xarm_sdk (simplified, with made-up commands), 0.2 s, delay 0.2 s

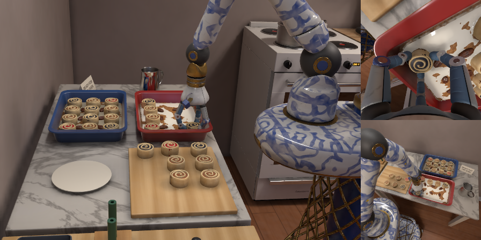R 383 -154 33, -1 0 -100, 54 -84 0, 43, tips 0 -30 146, 24 15 146, -26 15 146. Base. Camera 626 1088 631, -14 -90 -41, -99 14 5
arm.set_servo_cartesian([383.4, -153.7, 33.3, -179.9, 0.4, 32.4])
arm.set_gripper_position(258)
arm.move_thumb(0.0, -30.1, 146.1)
arm.move_index(24.5, 14.5, 146.0)
arm.move_middle(-26.0, 15.0, 146.4)
base.move(0.0, 0.0, 0.0)

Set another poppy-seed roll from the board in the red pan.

arm.set_servo_cartesian([383.3, -153.7, 33.2, -179.9, 0.4, 32.4])
arm.move_thumb(0.0, -31.1, 146.1)
arm.move_index(25.5, 14.5, 146.0)
arm.move_middle(-26.0, 15.0, 145.4)
base.move(0.2, 0.0, 0.0)
